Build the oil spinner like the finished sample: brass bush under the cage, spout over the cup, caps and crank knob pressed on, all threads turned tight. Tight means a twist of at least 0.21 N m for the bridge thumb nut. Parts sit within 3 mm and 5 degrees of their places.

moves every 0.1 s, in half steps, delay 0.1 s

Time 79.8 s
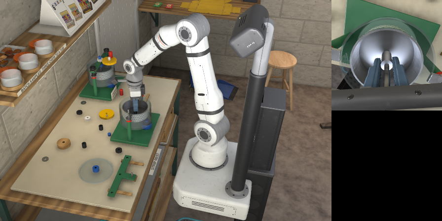C537 R468760596500600500486500599019e525641554

hold
hold
hold
hold
R500498500
R500490500
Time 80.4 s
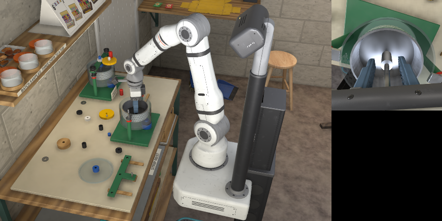C537 R468760596499600500486500599040e525641554

R500478500
R500454500
R502428499
R501410498
R499410496
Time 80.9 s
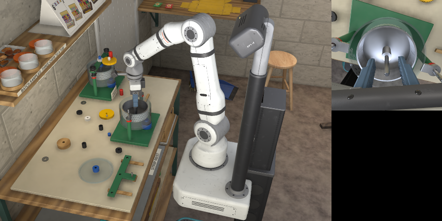C537 R468749596499600500486500599040e530639551

R490430480499502498500
R477456455499506498500
R460484426500512500500
R447506403500516500500
R441530390500516500500
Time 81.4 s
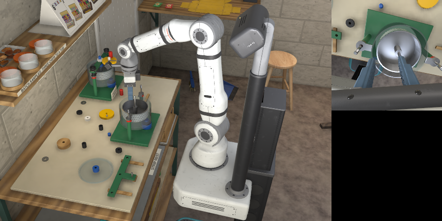C537 R462737586500600500492500600040e536638544

R441550388498516501500
R444564391498516501500
R447572395498516501500
R445578397498514501500
R446578399499514502500
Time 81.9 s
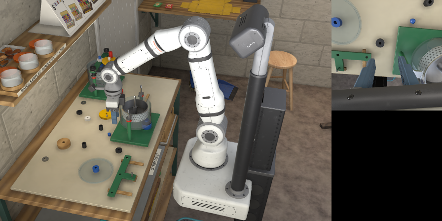C537 R448751558500600501506499600040e526639542

R446578399499516502500
R447578397499516502500
R449574402498514501500
R454566413498512501500
R464552431498510501500
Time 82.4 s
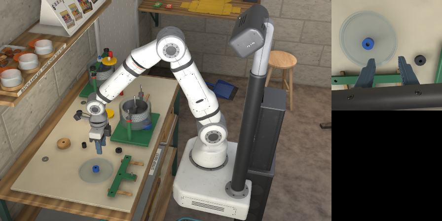C537 R435769533500600501518499598040e506646536

R476536453498508501500
R487520475
R495510491
hold
hold
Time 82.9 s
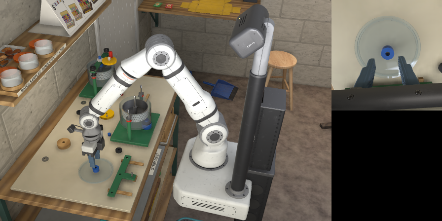C537 R431776525500600500523500597040e496651532

hold
R501510502
R499522504
R499540504
R499548502
R501544502
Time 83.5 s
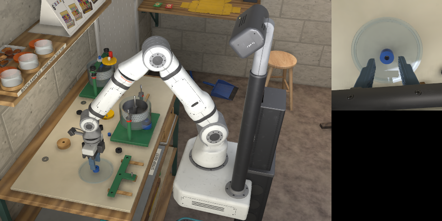C537 R431782525500600500523500597040e494653532

R500530500
R500516500
hold
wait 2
R500498500501500502480
hold
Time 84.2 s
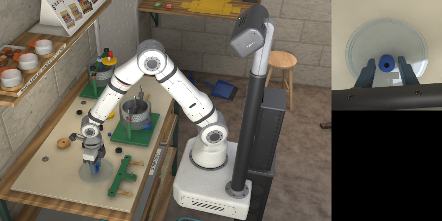C537 R431787526500600500523500597040e489656531

R500498500500500500500
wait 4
R500500500500500500490
hold
hold
R502492501
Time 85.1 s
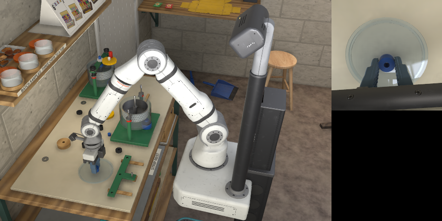C537 R431787526500600500523500597027e489656531

R502480501
R505460509
R510436520
R521416538
R532404555
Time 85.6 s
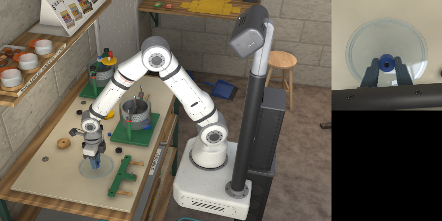C537 R432780527500600500523500597027e495652533

R538400568
R540398574
R540400574
R539404570
R536410567
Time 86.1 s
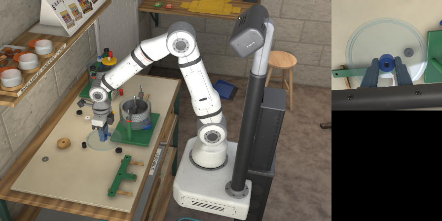C537 R440755544499600499523501597027e516642539

R532420561
R532436561
R536456569
R542470580502500499500
R546478589
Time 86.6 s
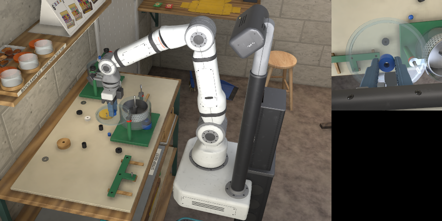C537 R449737560499600499522501597027e531638541

R551482598
R556482607
R556482607
R550484596
R540488574
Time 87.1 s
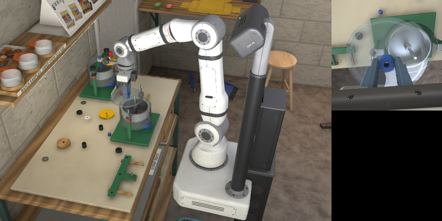C537 R462732585499600499522501597027e538637543

R527492551
R515494529
hold
hold
hold
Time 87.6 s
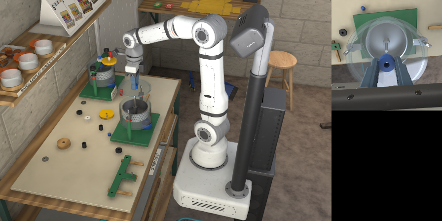C537 R468730596499600500522500597027e538637544

hold
R500508500
R500518500
R498532501
R498538501501500502500
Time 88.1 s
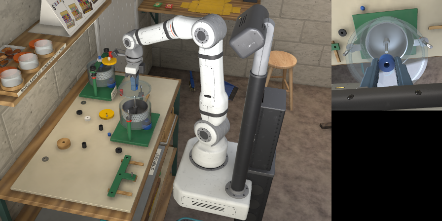C537 R468732596499600500522500597027e538637545

R498534499
R500524500
R500516500
R500512500
hold
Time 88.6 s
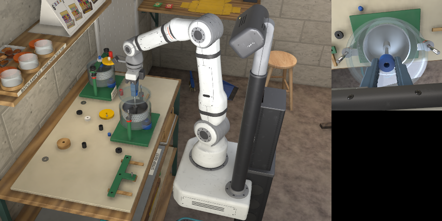C537 R468739596499600500522500597027e535638547

hold
hold
R500512500
R501526502
R501544502
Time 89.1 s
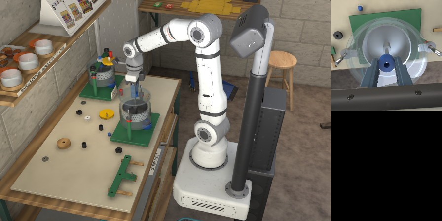C537 R468742596499600500522500597027e535638547

R501552502
R500546500
R500532500
R500520500
R502516499
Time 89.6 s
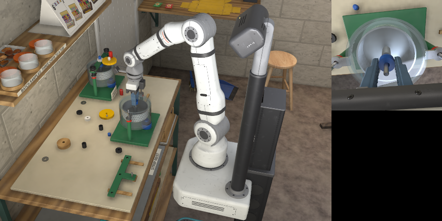C537 R468752596499600500522500597027e530639551

R500510500
hold
hold
R500500500502500499510
hold
hold
